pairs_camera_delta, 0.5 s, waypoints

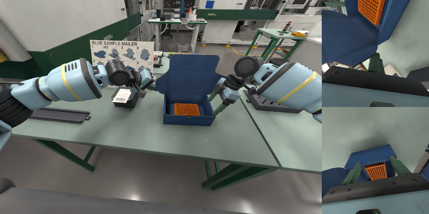R 253 -7 522, -26 66 70, -5 72 -69, 84. L -27 -94 544, 61 13 78, -74 45 50, 0. Base. Head 5 46. Camera 462, 0 -70 -72

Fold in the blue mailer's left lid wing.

R: position x=+1 y=+10 z=+9 rotation rx=-0.2 ry=+0.2 rz=-0.6 grip=+1 | L: position x=+52 y=+14 z=-18 rotation rx=-0.2 ry=+0.0 rz=+0.3 | base forward=+0 left=+0 turn_left=+0.0
